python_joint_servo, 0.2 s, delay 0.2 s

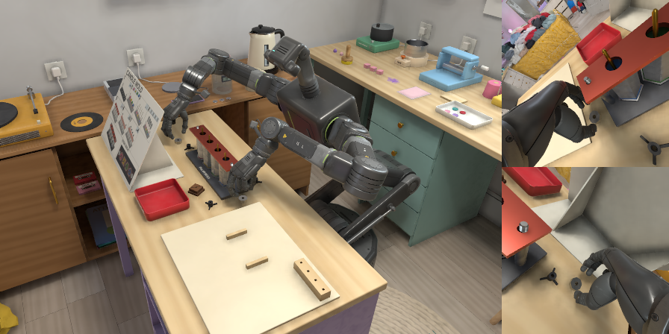R joints 136 64 -98 115 -100 71 -136, 564 -263 47, 0 0 -100, 98 18 0, 40, tips 15 20 124, 24 75 125, 6 74 126, -10 40 66, -21 39 60. L joints 132 57 -90 128 74 -84 73, 511 177 49, 0 0 -100, -100 0 0, 40, tips 15 -19 124, 24 -74 125, 6 -75 125, -10 -40 66, -22 -39 60. Torso joints 68. Base. Camera 1010 1127 878, -40 -72 -57, -88 48 0
right.servo_j([2.370, 1.112, -1.707, 2.015, -1.741, 1.237, -2.375])
right.gripper.move(0.040)
right.move_thumb(0.015, 0.020, 0.124)
right.move_index(0.024, 0.075, 0.125)
right.move_middle(0.006, 0.074, 0.126)
right.move_ring(-0.010, 0.040, 0.066)
right.move_little(-0.021, 0.039, 0.060)
left.servo_j([2.302, 0.988, -1.571, 2.243, 1.294, -1.473, 1.271])
left.gripper.move(0.040)
left.move_thumb(0.015, -0.019, 0.124)
left.move_index(0.024, -0.074, 0.125)
left.move_middle(0.006, -0.075, 0.125)
left.move_ring(-0.010, -0.040, 0.066)
left.move_little(-0.022, -0.039, 0.060)
torso.move(0.068)
base.move(0.000, 0.000, 0.000)

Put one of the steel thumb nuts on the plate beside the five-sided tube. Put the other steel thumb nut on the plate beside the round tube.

right.servo_j([2.368, 1.111, -1.707, 2.015, -1.744, 1.234, -2.374])
right.move_thumb(0.015, 0.019, 0.124)
right.move_index(0.024, 0.074, 0.126)
right.move_ring(-0.010, 0.040, 0.067)
left.servo_j([2.294, 0.990, -1.574, 2.246, 1.284, -1.468, 1.275])
left.move_thumb(0.015, -0.019, 0.125)
left.move_middle(0.007, -0.074, 0.125)
left.move_little(-0.021, -0.040, 0.060)
